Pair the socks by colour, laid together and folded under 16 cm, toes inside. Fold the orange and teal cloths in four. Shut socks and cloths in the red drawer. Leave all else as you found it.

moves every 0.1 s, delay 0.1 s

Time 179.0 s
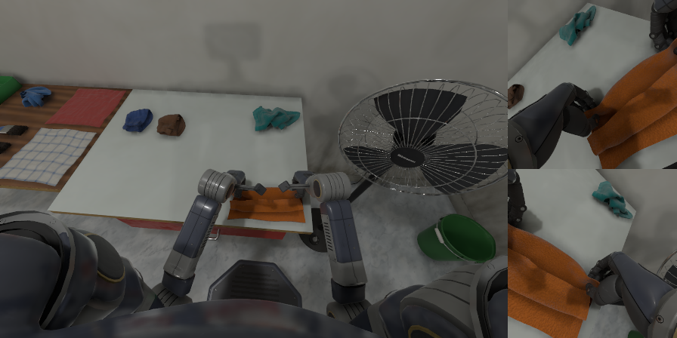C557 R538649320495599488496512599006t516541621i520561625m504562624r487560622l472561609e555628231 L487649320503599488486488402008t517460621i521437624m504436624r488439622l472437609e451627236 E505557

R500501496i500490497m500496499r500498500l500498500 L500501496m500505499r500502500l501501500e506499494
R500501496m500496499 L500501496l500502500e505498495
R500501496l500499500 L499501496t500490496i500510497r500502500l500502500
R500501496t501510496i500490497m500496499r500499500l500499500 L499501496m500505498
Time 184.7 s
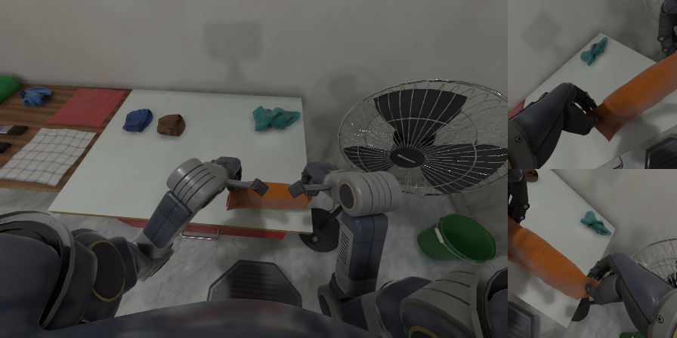C557 R538615307495600499497500600004t517540622i522560626m505560625r487554622l472556609e551628240 L487615310505600499486500401004t517459622i521438626m504440625r488446622l473443609e434624265 E505557

hold
hold
hold
hold
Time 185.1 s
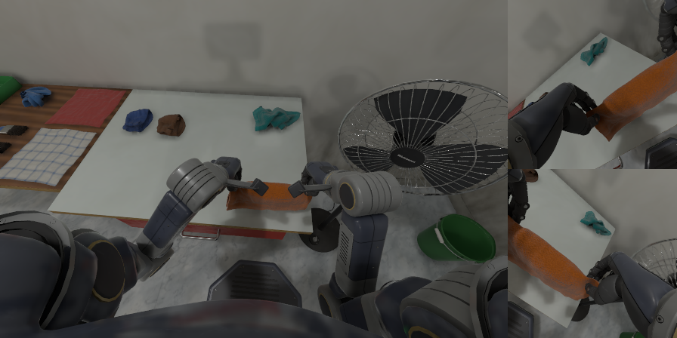C557 R538615307495600499497500600004t517540622i522560626m505560625r487554622l472556609e551628240 L487615310505600499486500401004t517459622i521438626m504440625r488446622l473443609e434624265 E505557

hold
hold
hold
hold
hold
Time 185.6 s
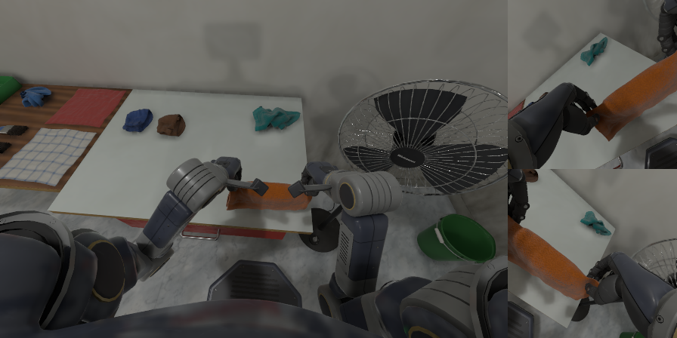C557 R538615307495600499497500600004t517540622i522560626m505560625r487554622l472556609e551628240 L487615310505600499486500401004t517459622i521438626m504440625r488446622l473443609e434624265 E505557

hold
R500501499 L500502500
R500504500 L500505500
R500508501 L500508501
R500510501 L499509502
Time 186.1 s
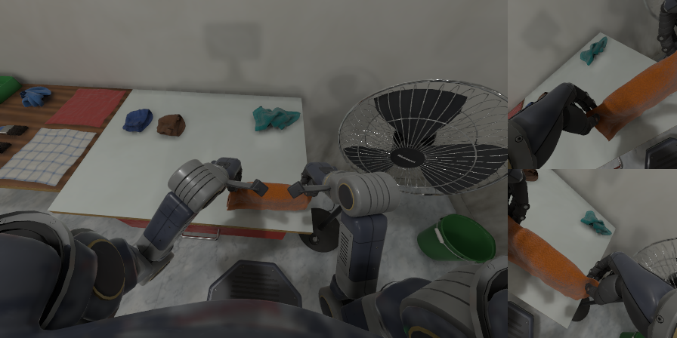C557 R538617307495600499497501600004t517540622i522560626m505560625r487554622l472556609e552628238 L487617310505600499486500401004t517459622i521438626m504440625r488446622l473443609e435624263 E505557

R500511502 L499511502
R500511503 L500512503
R501512504 L501512504
R501512506 L500511506
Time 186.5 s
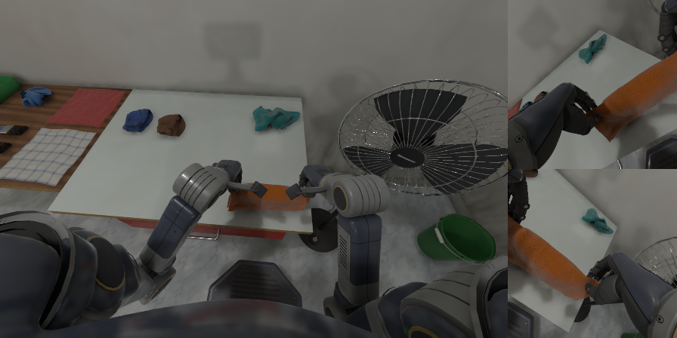C557 R538622309495600499497501600004t517540622i522560626m505560625r487554622l472556609e554628234 L486622312505600499486500401004t517459622i521438626m504440625r488446622l473443609e437627254 E505557

R501512508501500500500 L500512508
R501512510 L500513510
R501513511 L501513511
R501513511 L500513511
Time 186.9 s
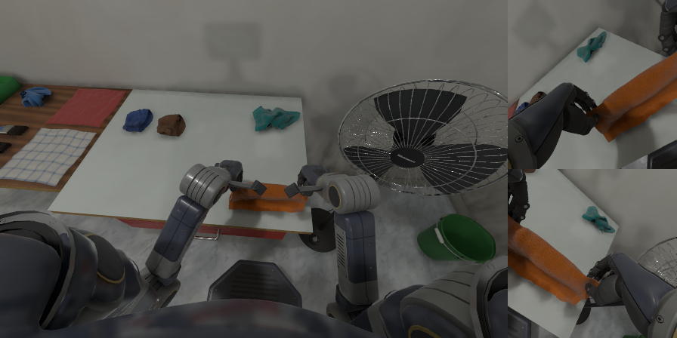C557 R538627313495600500496500600004t517540622i522560626m505560625r487554622l472556609e555628231 L487628316505600499486500401004t517459622i521438626m504440625r488446622l473443609e441628247 E505557

R501514511 L500513511
R501514511 L500513512
R501513511 L501513512
R500513512 L501513511
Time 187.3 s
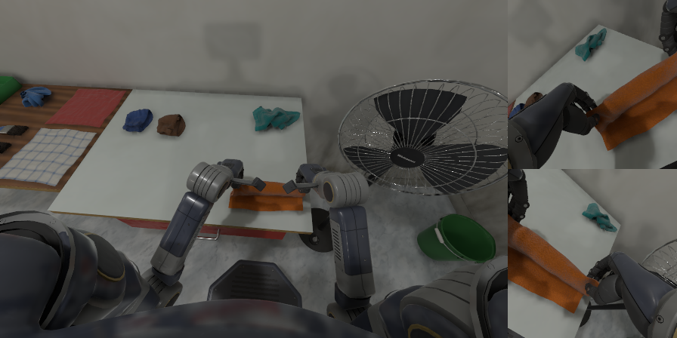C557 R539634318495600500496500600004t517540622i522560626m505560625r487554622l472556609e555628230 L487634322505600499486500401004t517459622i521438626m504440625r488446622l473443609e443628245 E505557

R500514512 L501514511
R501514511 L501514512
R501513511 L501513512
R501512511 L501512511e493499506
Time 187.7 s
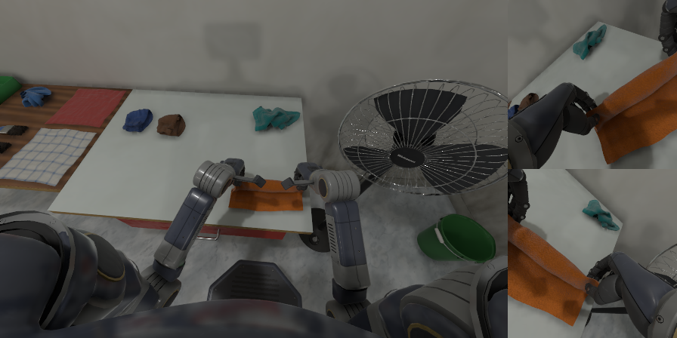C557 R539640323495600500496500600004t517540622i522560626m505560625r487554622l472556609e554628231 L487640327505600499486500401004t517459622i521438626m504440625r488446622l473443609e442628246 E505557

R501511510 L500511509e493499506
R501510508 L500510508
R501509507 L501509507
R501508506 L501508507
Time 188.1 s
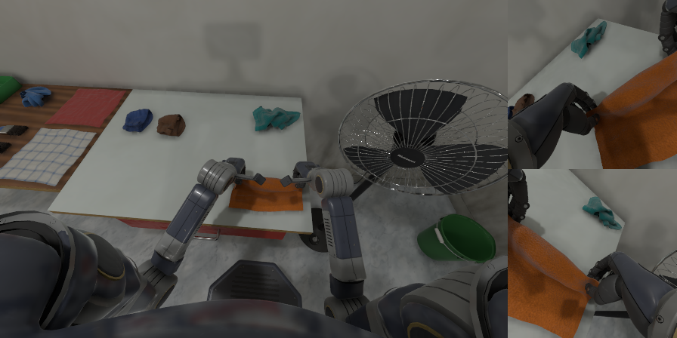C557 R539645328495600500496500600004t517540622i522560626m505560625r487554622l472556609e554628233 L488645331505600499486500401004t517459622i521438626m504440625r488446622l473443609e439627248 E505557

R500506505 L500506505
R500504504 L500504503
L500502501l500501500
hold
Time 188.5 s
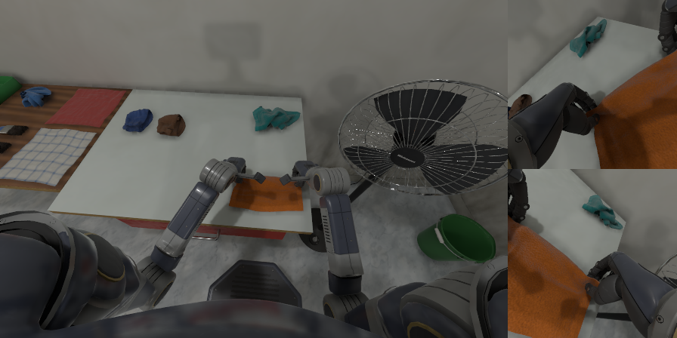C557 R539647330495600500496500600004t517540622i522560626m505560625r487554622l472556609e553628234 L488648334505600499486500401004t517459622i521438626m504440625r488446622l473443609e438627250 E505557

R500501499
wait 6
R500501499 L500500499
Rm500495498 L500501500
Rt500508498i499492497m500497499r500502500l500502500 Lt499493497i500509497m500504499r500498500l500498500
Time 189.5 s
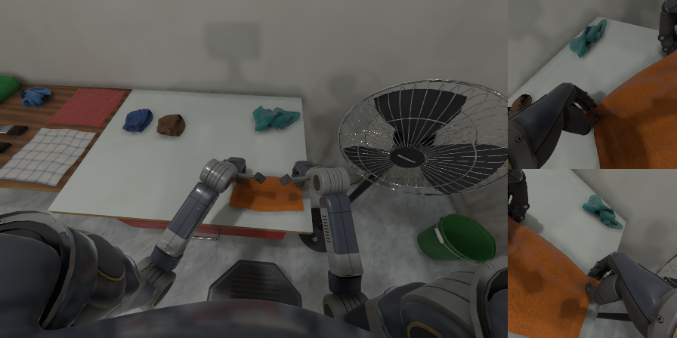C557 R539648330495600500496500600004t517540622i522560626m505560625r487554622l472556609e553628234 L488648334505600499486500401004t517459622i521438626m504440625r488446622l473444609e438627250 E505557

R500500500t499499501i499497499m499500500r500506500l500505500 Lt499502501i500504499m500500499r500494500l500494500
Rt498492502i499501500m500502500r500508500l500507500 Lt498508502i500501500m500498500r500493500
Rt498491502i500501500l500506500 Lt498509502i499500500r500494500l500494500
Rt499492502m500501500 Lt498508502
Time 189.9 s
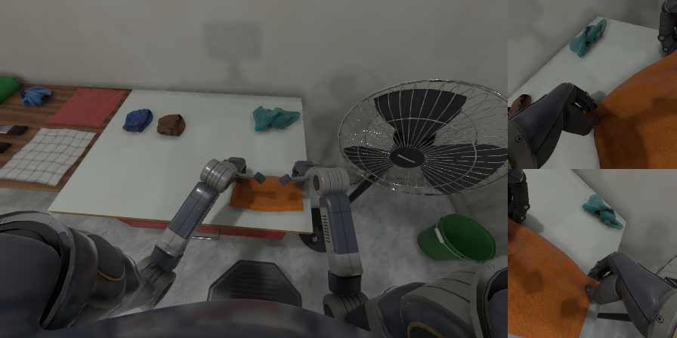C557 R539648331495600500496500600009t516537623i521561626m504561625r487559622l472561609e553628234 L488648334505600499486500401008t516462623i521439626m504439625r488441622l473439609e438627250 E505557

Rt499492501i500503499m500503500r500504500l500504500 Lt498508501i500497499m500497500r500496500l500495500
R500500500 L500499500t499507500l500497500
R500500501t500494500i500503500r500503500l500503500 L500499502t499507500m500497500r500497500l500497500
R501500502t500494499i500503500m500503500r500503500l501503500 L500500502t500506500i500497501m500497501r500497500l500497500
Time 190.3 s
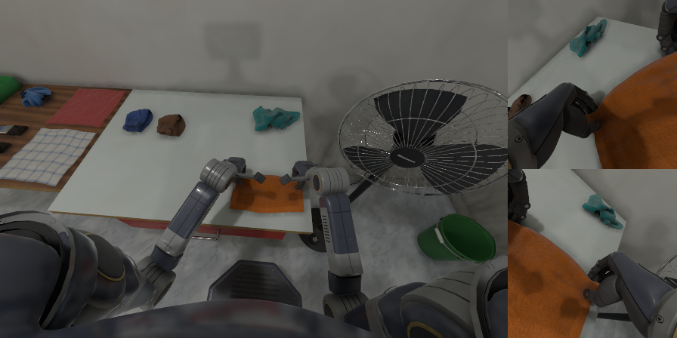C557 R539648331495600500496500600020t515528625i521563625m504564625r487564622l472566609e553628234 L488648334505600500486500401020t515471625i521436625m504436625r488436622l473434609e438627250 E505557

R501499502t500493499i500504500m500504500r500504500l501504500 L500500502t500507500i500495501m500495501r500495500l500495500
R500499502t500494500i500504500m500504500r500504500l500504500 L500500502m500496500
R500500502t500493500i500505500m500505500r500505500l500505500 L500500502t500505500i500496500m500496500r500496500l500496500
R500500502 L500499502t500504500i500497500m500497500r500497500l500497500
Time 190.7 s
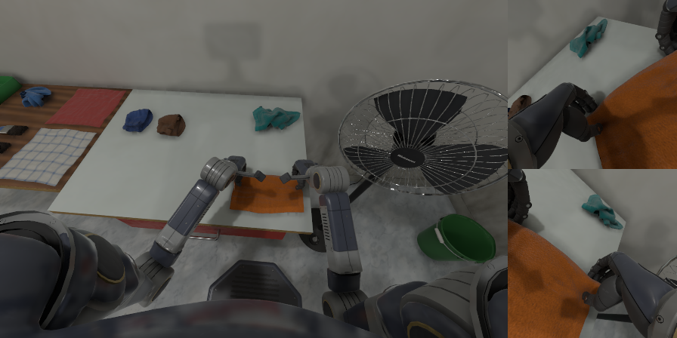C557 R540648332495600500497500600031t515522624i521568625m504568625r487569622l473571609e553628235 L488648335505600499486500401032t515479624i521432626m504432626r488431622l473429609e436626253 E505557

R500500502t500494500i500505500m500505500r500504500l500504500 L500499502t500505500i500496500m500496500r500496500l500496500
R500500502m500503500l500503500 L500500502m500496500
R500499502t500495500i500505500m500504500r500504500l500505500 Lt500505499i500496499m500496499r500496500l500496500
R500499502i500503500m500503500l500503500 L501500501i500496499m500497499r500497500l500496500
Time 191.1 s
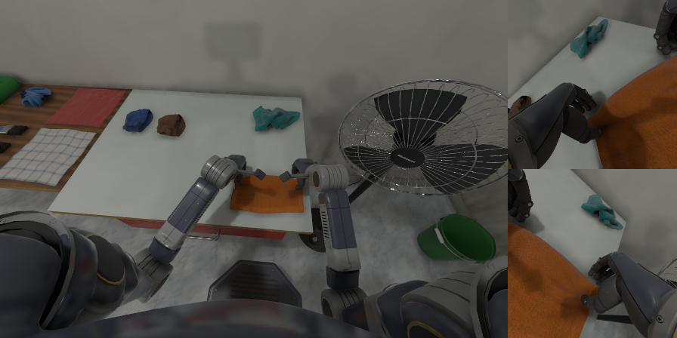C557 R540648333495600500496500600042t515516624i521573625m504573625r487573622l473576609e552628237 L488648337505600499486500401041t515483624i521427626m504427626r488426622l473425609e435626254 E505557

R501500502t500498500l500502500 L501500502i500497500m500498500
Lr500499500
R500499500i500501500m500501500r500502500l500501500 L500498501i500499500m500498500r500498500l500499500
R500494500t500501500l500501500 L500494500t500500501
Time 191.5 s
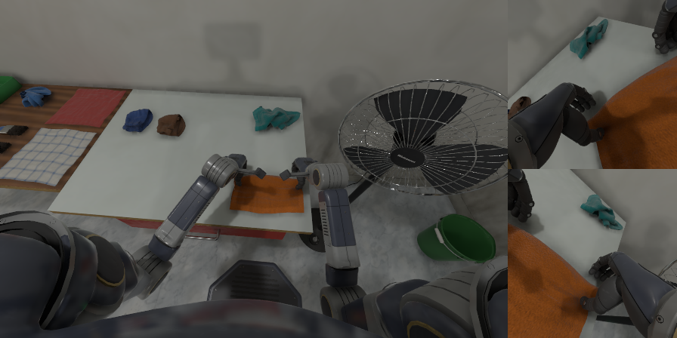C557 R540648334495600500496500600048t515513624i521576625m504576625r487576622l472579609e552628237 L488648337505600499486500401048t515487623i521423625m504424625r488424622l472421610e434626256 E505557

R500489499 L500489499t500499501r500499500
R500485499t500502500 L499485499t500497500
R499484499t500503500 L500485499t500497500
R499487498500498500500 L500487499500502500500
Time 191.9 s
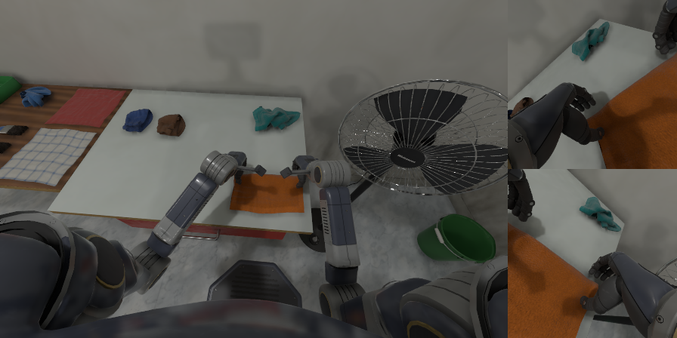C557 R540644334495600500497500600048t515514624i521577625m504577625r487578622l472579609e551628239 L488644338505600500486500401048t515486624i521423625m504422625r487422622l472420610e433625259 E505557

R499491496500496500500 L501491499500504500500
R497493494500494500500 L501493500500506500500
R496493492500493499500 L502493500500508500500
R498495494500495499500 L502495500500506500500
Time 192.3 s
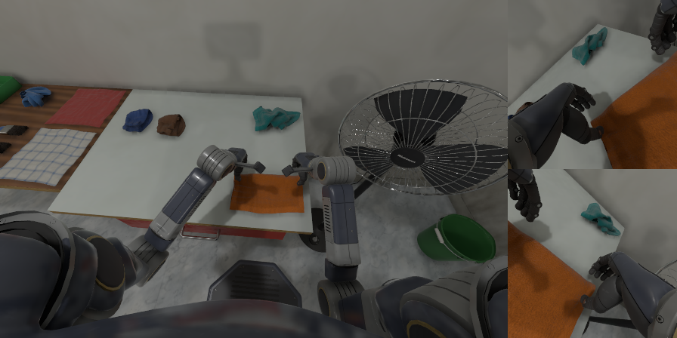C557 R539640333495600500491500600046t515516624i521577625m504577625r487578622l472579609e551628241 L488640338505600499481500402046t515484624i521423625m504422625r487422622l472420610e431624262 E505557

R499498497500498500500
R500500499
hold
hold
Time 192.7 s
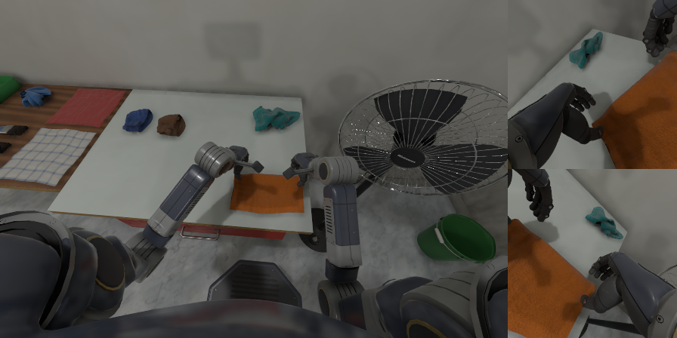C557 R538639332496600499487500599046t515516624i521577625m504577625r487578622l472579609e551628241 L489639338505600499476500403046t515484624i521423625m504422625r487422622l472420610e430623264 E505557

hold
R497497494500494500500 L501497499501506501500
R494494488501488499500 L503495500501513501500e491495509
R493494485501485499500 L504494501501516501500e488493512
R492495485500483499500 L505494500501517501500
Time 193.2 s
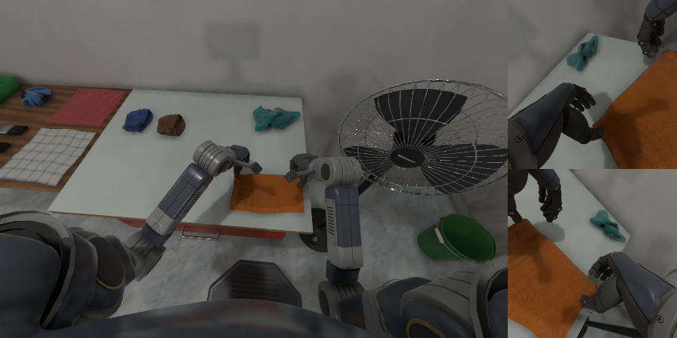C557 R537638329496600500478500598046t515516624i521577625m504577625r487578622l472579609e551628240 L490638338504600499467501406046t515484624i521423625m504422625r487422622l472420610e429622265 E505557

R491495485500482499500 L506494500501518501500
R491495484501482499500 L506495501500519501500
R491495484501481499500 L506496501500519501500
R490496484500481499500 L506496500501519501500
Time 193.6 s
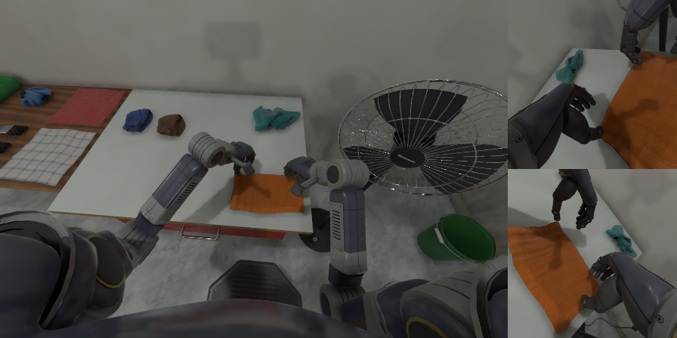C557 R534636323498600500453499588046t515516624i521577625m504577625r487578622l472579609e552628238 L492636339502600499443500418046t515484624i521423625m504422625r487422622l472420610e424619271 E505557

R490497486500482499500 L507497500501519500500
R491498487500483499500 L507497500500518500500
R492498489500485500500 L506498499500516500500
R492498491500486500500 L506499499501515500500
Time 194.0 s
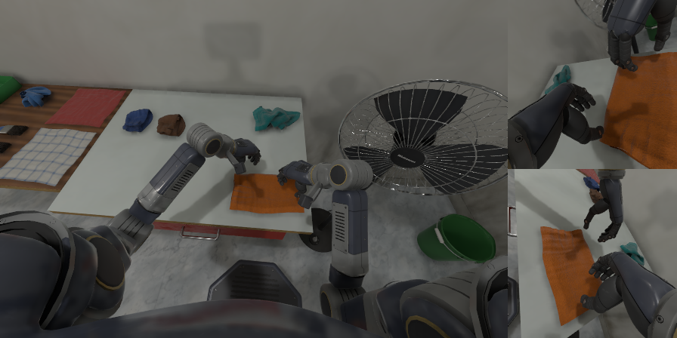C557 R529634317500600500431500572046t515516624i521577625m504577625r487578622l472579609e552628239 L495634339500600500422500438046t515484624i521423625m504422625r487422622l472420610e421615277 E505557

R492500492500486500500 L507500498501514500500e496491513
R491501493500486500500 L509500498500513500500e497490514
R489502494500487500500 L510502498500513500500
R488504495500486500500 L512503497500514500500
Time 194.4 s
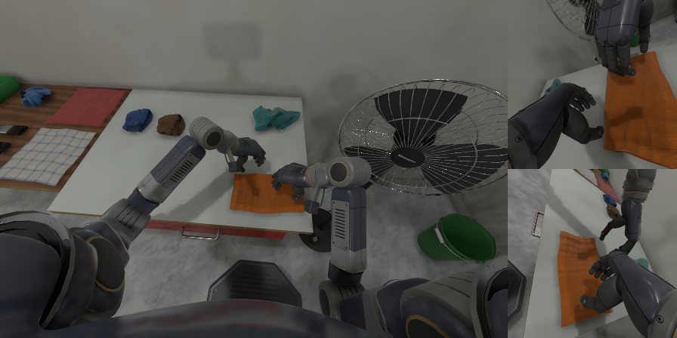C557 R526634314500600500417500556046t515516624i521577625m504577625r487578622l472579609e552628241 L498634339500600500410500456046t515484624i521423625m504422625r487422622l472420610e420611282 E505557

R487505495500486500500e494499507 L513504496500515500500
R487505496500486500500 L514505497500514500500
R486505496500486500500 L514505497500513500500
R487505496500487500500 L514506496500513500500
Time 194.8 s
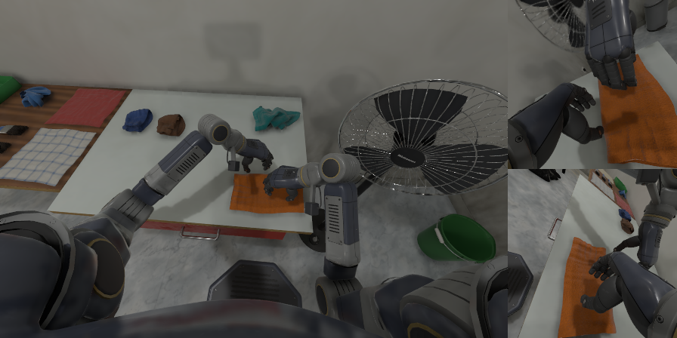C557 R520636312500600500407500537046t515516624i521577625m504577625r487578622l472579609e550628243 L503636338500600500403500476046t515484624i521423625m504422625r487422622l472420610e422608287 E505557

R488505496500488500500 L513506496500512500500
R489505497500489501500 L513505497500511500500
R490505498500491501500 L511504497500509500500
R492504498500493500500 L509503497500507500500
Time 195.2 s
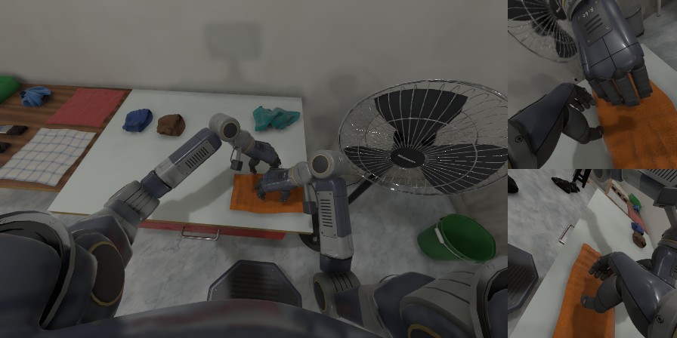C557 R515639311500600500402500519046t515516624i521577625m504577625r487578622l472579609e549627245 L509639337500600500400500495046t515484624i521423625m504422625r487422622l472420610e425606292 E505557

R494502498500495500500 L506502497500505499500
R496501498500497500500 L504502498500503499500
R499501499500498500500 L502501498500502500500
R500500499
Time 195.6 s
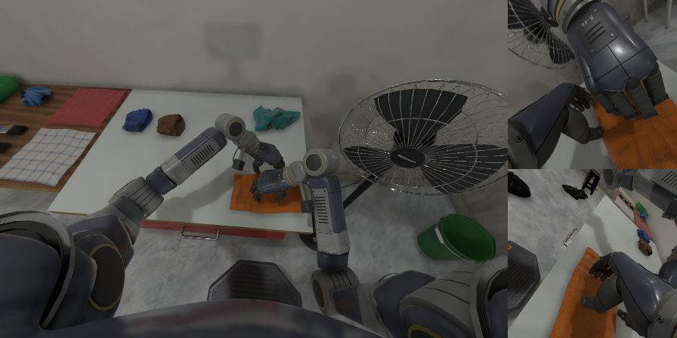C557 R512640310500600500401500511046t515516624i521577625m504577625r487578622l472579609e548627246 L512640336500600500400500503046t515484624i521423625m504422625r487422622l472420610e428606294 E505557

hold
hold
R500502499t500498500i500502500m500502500r500502500l500502500 L500501499t500502500i500498500m500498500r500498500l500498500
R500504499500499501500 L501504499
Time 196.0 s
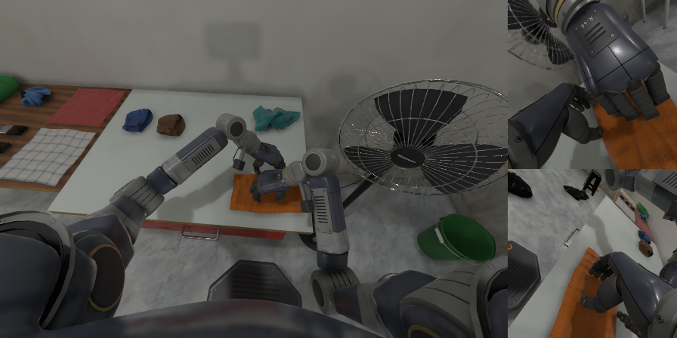C557 R512640310500600500401500510046t515516624i521577625m504577625r487578622l472580609e548627247 L512640336500600500400500504046t515484624i521423625m504422625r487422622l472420610e428605294 E505557

R500507498500498501500l500502500 L502507498500500499500
R500509499500498501500 L502509497
R500510499 L501510497501500499500
R500509499501499501500 L501509498
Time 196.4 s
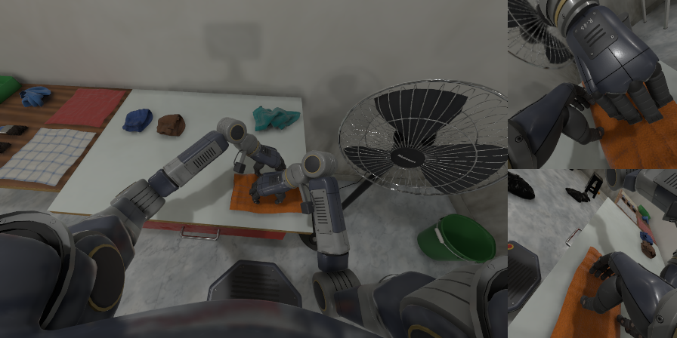C557 R511644310499600500400499508049t515515624i521579625m504579625r487580622l472582609e549627245 L513644336501600500400501504050t515485624i521421625m504421625r487420622l472419610e428607293 E505557

R500508499 L500508499
R500507499500500500500 L500507499500500500500
R500506499 L500506499
R500506499 L500505499
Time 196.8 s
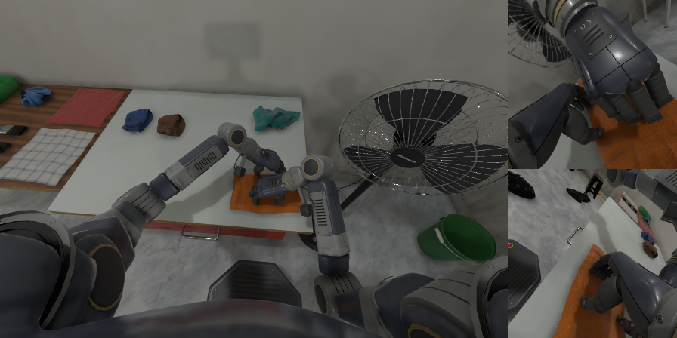C557 R511647310498600500400498507049t515515624i521579625m504579625r487580622l472582609e550627244 L513648335502600500400502504050t515485624i521421625m504421625r487420622l472419610e428608291 E505557

R500505499 L500504499
R500503499 L500504499
hold
Rt500500501 Lm501500501
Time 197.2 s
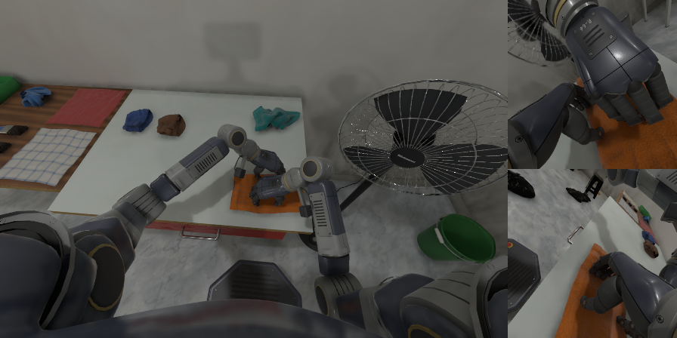C557 R511649311498600500400498507050t515514624i521579625m504579625r487580622l472582609e550628243 L513649336502600500400502504050t515486624i521421625m504421625r487420622l472419610e429609291 E505557

Rm500501501 Li500499501
Ri500501501 Lt501500501
Rr500497500l500497500 Lr500503500l500503500
Rt500506499i500497500m500499500r500494500l500494500 Lt501493500i500503500m500502500r500506500l500506500
Rt501512498i500494499m500497499l500494500 Lt501487498i500506499m500504499r500506500
Rt501515498i500492499m500496499r500496500 Lt501485497i500508498m500505499
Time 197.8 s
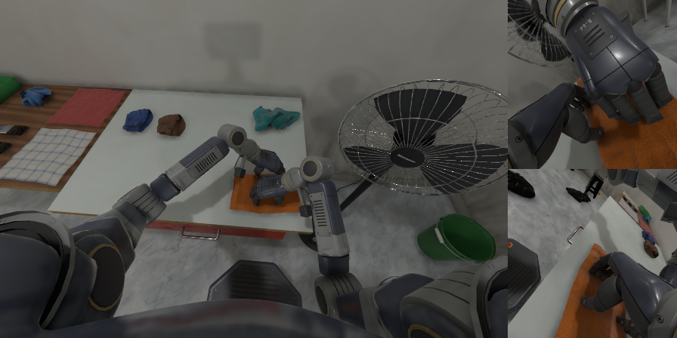C557 R511649311498600500400498507046t515517624i521578626m504578625r487576622l472577609e550628244 L513649336502600500400502504046t515483625i521422626m504422625r487424622l472423610e429609291 E505557

Rt501514498i500492499m500495499r500496500l500497500 Lt501486497i500508498m500505499r500504500l500503500
Rt501510498i500493499m500495500r500496500l500496500 Lt500493499i500506500m500504500r500504500l500504500
Rt500505499m500496500r500495500l500495500 Lt500495500i500505500m500504500r500504500l500504500
Rt500500501i500497500m500497501r500495500l500495500 Lr500503500l500504500
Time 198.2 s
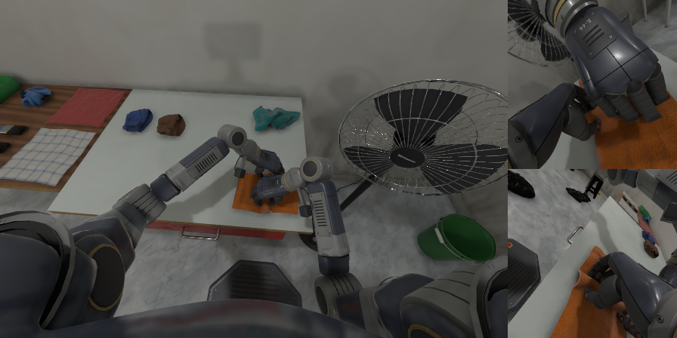C557 R511649311498600500400498507024t516532622i521569624m504572624r487571622l472573609e550628243 L513649336502600500400502504026t516469622i521430624m504427624r487430622l472427610e429609290 E505557

Rt500500501i500498500m500497500 Lt500496500i500504500m500504501r500504500l500504500
Ri500498500r500497500l500497500 Lm500503500l500504500
Rt500502500i500497500m500497500r500497500l500497500 Lt500496500i500504500m500504500r500503500l500503500
Rt500504499i500496500m500497500 Lt500496499i500505499m500504500r500503500l500503500
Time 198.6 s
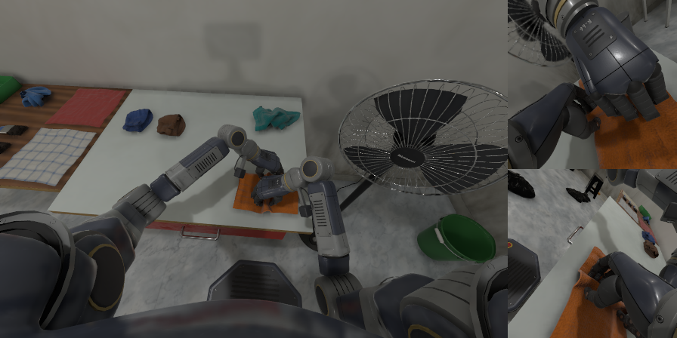C557 R511649311498600500400498507021t516532623i521567624m504569624r487566622l472568609e550628243 L513649336502600500400502504019t516466622i521433625m504431624r488434622l472432610e429609290 E505557

Rt501506498i500495499m500497500r500498500l500498500 Lt500494499i500506499m500504500r500503500l500503500
Rt501511497i500493499m500495500r500498500l500498500 Lt500493498i499506499m500504500r500503500
Rt501512496i500493498r500498500l501498500 Lt500492498i499506499m500504500r500503500l501502500
Rt501511496i500493498m500495499r500497500l501498500 Lt501489496i499508498m500505499r500503500l501503500
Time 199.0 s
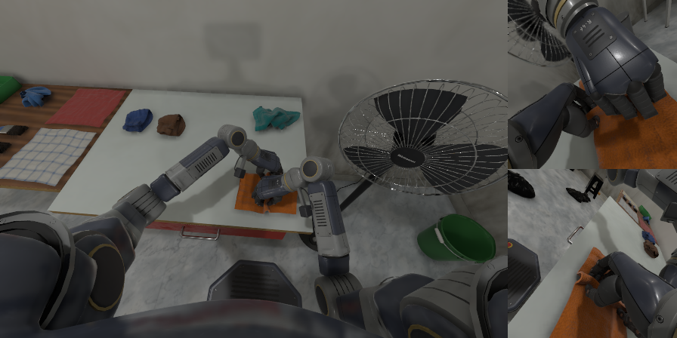C557 R511649311498600500400498507008t516539621i521561624m504564624r487563622l472565609e550628243 L513649336502600500400502504011t516462622i521437624m504435624r488437622l472435610e429609290 E505557

Rt501510497i500493498m500495499r500497500l500497500 Lt501488496i500509498m500505499
Rt501510497 Lt501487495i500509497r500502500
Ri499493498r500498500l500498500 Li500510497m500505499r500502500l500502500
Rt501511496i499492498m500495499r500497499l500498500 Lt501487495r500502500
Lm500505498
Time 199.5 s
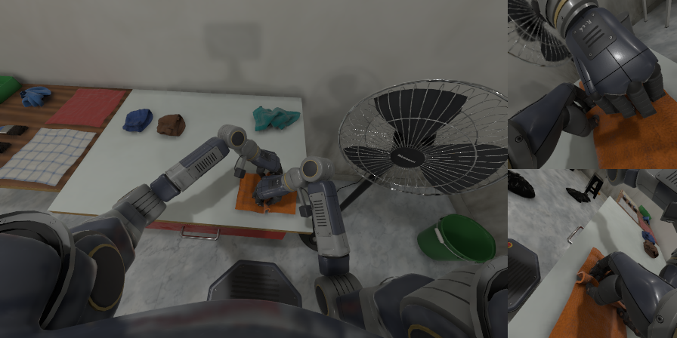C557 R511649311498600500400498507005t516541621i521560624m504562624r487560622l472561609e550628243 L513649336502600500400502504008t516461622i521439625m504438625r487441622l473439610e429609290 E505557

Rt501512496i500491498 Lt501486495i499510497
Ri500491497m500494498l500499500 Lr500501500l500501500
Rt502513495i500490497r500498500l500498500 Lm500505499
Rt502514495r500497500 Li500511497m500506499r500502500
hold
Rm501494498 Lt501485494m500506498l500501500
Rt501514494i499489496l500499500 Li499512496m500506498r500502499
Rm500493498
hold
Rr501498500 Ll500501500
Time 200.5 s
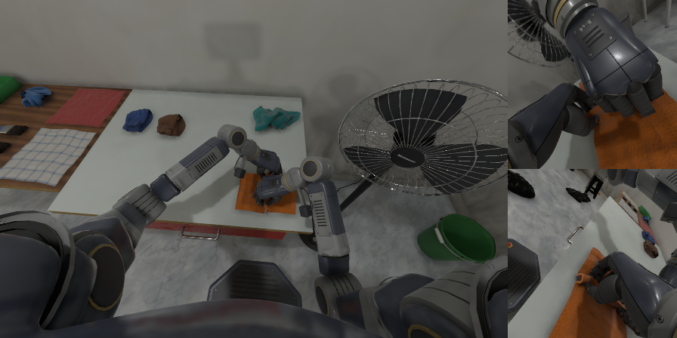C557 R511649311498600501400498507004t516541622i520560625m504561625r487557622l472557609e550628243 L513649336502600500400502504007t516461622i521439625m504439625r487443622l472442610e429609291 E505557

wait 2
R501500499 L499501500
R501498498 L499498500
R501495498 L499495500
R501492498t502515494r500498499 L499492500m500506498
R501490499 L499490500e497494505
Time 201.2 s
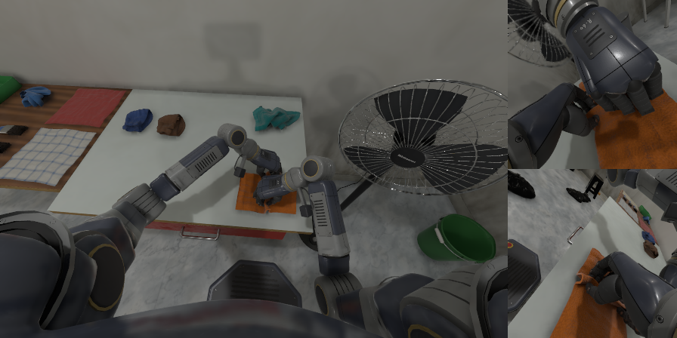C557 R512648310498600500400498507004t516541622i520560625m504561625r488557622l472557609e550627243 L513648335502600500400502504007t516461622i521439625m504439625r487443622l472442610e429609291 E505557

R501489498 L499488500
R501488498m501493498l500499500 L500487500t502484494
R501486498 L500486500
R501484499 L501484500m501506498r500501500
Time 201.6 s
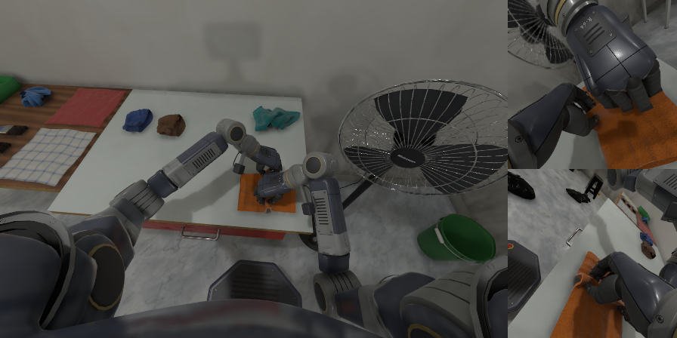C557 R512643310498600500400498507004t516541622i520560625m504561625r487557622l472557609e549627245 L513643336502600500400502504006t516460622i521439625m504440625r487444621l472442610e428607292 E505557

R501483499i500488496 L501482500i499513496l500501500
R501481498 L501480500
R502479498 L501479500t501484494
R502479498m500493497 L501478500t501483493m500507497r500501500
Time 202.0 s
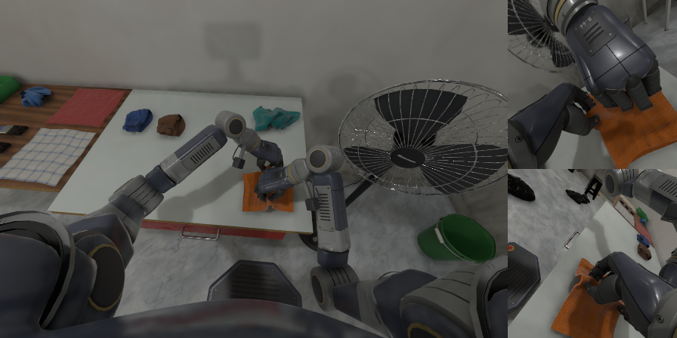C557 R512636310498600500400498507004t516541622i521559625m504560625r487557622l472556609e548627249 L513636336502600500400502504006t516460622i521439625m504440625r487445621l472443610e427604295 E505557

R502479498t501516493r500497499 L501478500
R501479498 L501478500
R501479499e508496517 L502479500
R501480499e519496518 L502480500
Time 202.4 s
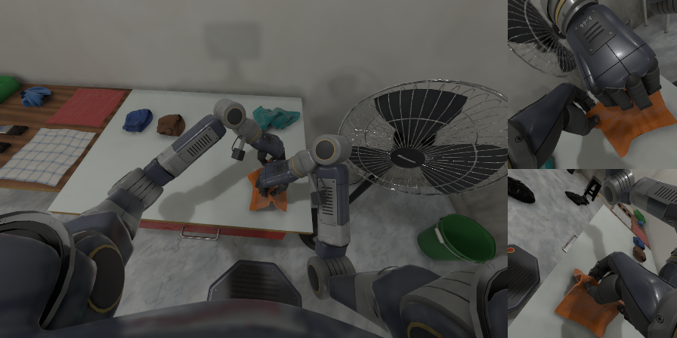C557 R513627310498600500400498507004t516541622i521559625m504560625r487556622l472556609e546625254 L514627336502600500400502504006t516460623i521439626m504440625r487445621l472443610e428601298 E505557

R502483498e521496517 L502482500i500514495
R502485498e518496514 L501484500l500501500
R501488498e514496512 L500487499
R500492498e509497508 L500491500
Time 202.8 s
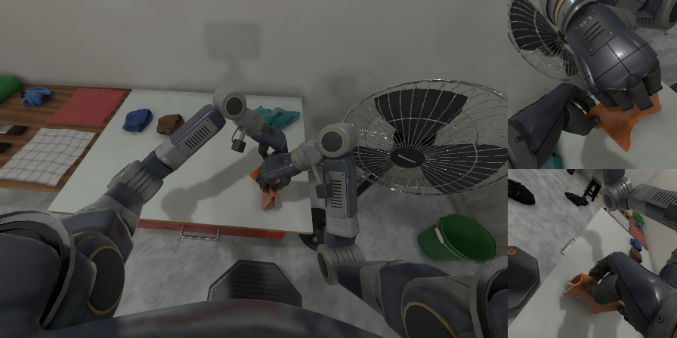C557 R514619310498600500400498507004t516541622i521559625m504560625r487556622l472556609e554623261 L514619336502600500400502504006t516460623i522439626m504440625r487445621l472444610e428598301 E505557

R500494498e505498505 L500494500
L500496500
hold
R500500499
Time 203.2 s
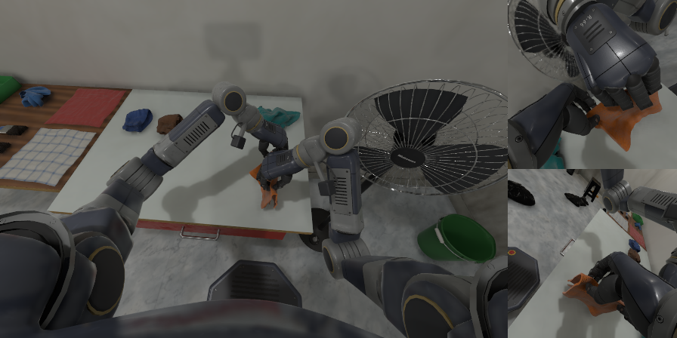C557 R514616309498600500400498507004t516541622i521559625m504560625r487556622l472556609e557622264 L514617335502600500400502504006t517460623i522439626m504440625r487445621l472444610e428597302 E505557

hold
hold
hold
hold
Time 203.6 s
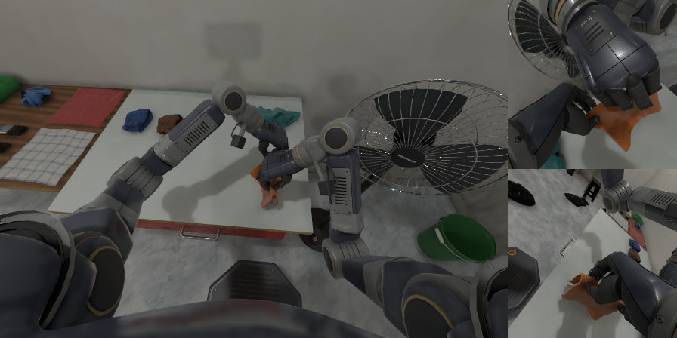C557 R514616310498600500400498507004t516541622i521559625m504560625r487556622l472556609e557622264 L514616336502600500400502504006t517460623i522439626m504440625r487445621l472444610e428596302 E505557

hold
hold
hold
hold
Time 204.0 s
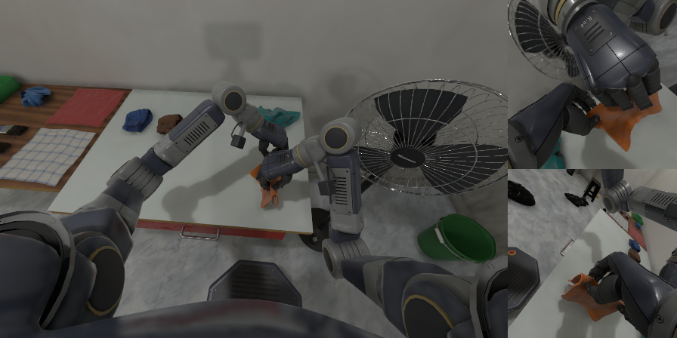C557 R514616310498600500400498507004t516541622i521559625m504560625r487556622l472556609e557622264 L514616336502600500400502504006t517460623i522439626m504440625r487445621l472444610e428596302 E505557

hold
hold
hold
hold
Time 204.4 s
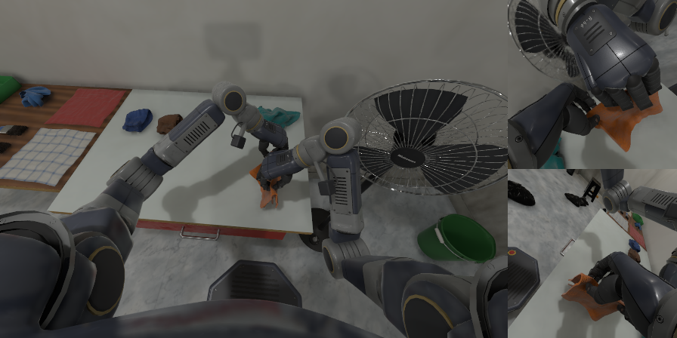C557 R514616310498600500400498507004t516541622i521559625m504560625r487556622l472556609e557622264 L514616336502600500400502504006t517460623i522439626m504440625r487445621l472444610e428596302 E505557

hold
hold
hold
hold
